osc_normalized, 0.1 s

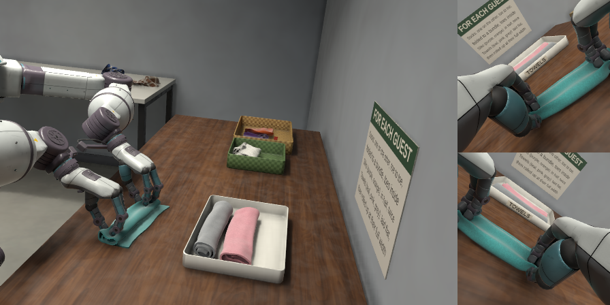R 706 -139 831, 21 -4 -98, 97 -7 21, 9, tips 22 43 153, 30 72 154, 6 73 154. L 733 40 831, 21 -4 -98, -95 23 -21, 8, tips 22 -44 152, 30 -71 154, 6 -74 154. Base. Camera 1093 -1069 1402, -10 94 -33, 99 14 9

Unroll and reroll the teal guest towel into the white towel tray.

[0.002, 0.000, 0.000, 0.000, 0.000, 0.000, 0.97, 0.003, 0.025, -0.006, 0.001, -0.022, -0.007, 0.000, -0.008, -0.003, 0.003, -0.002, 0.001, 0.000, 0.000, 0.000, 0.96, 0.000, -0.027, -0.007, 0.000, 0.024, -0.008, 0.000, 0.012, -0.004, 0.000, 0.000, 0.000]
